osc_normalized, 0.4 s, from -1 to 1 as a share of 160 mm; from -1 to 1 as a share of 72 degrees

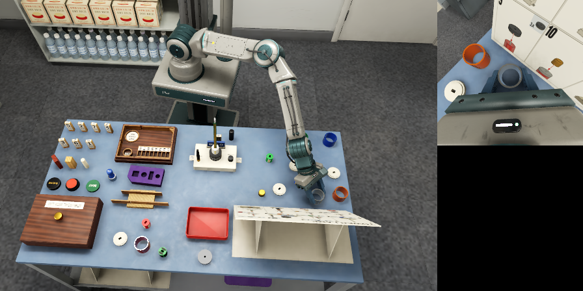R 507 638 30, 36 50 -79, 82 -58 0, 48. Base. Camera 1119 402 1234, -52 -12 -84, -23 97 0

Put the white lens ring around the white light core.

[-0.001, -0.004, 0.039, 0.000, 0.000, 0.000, 0.30, 0.000, 0.000, 0.000]
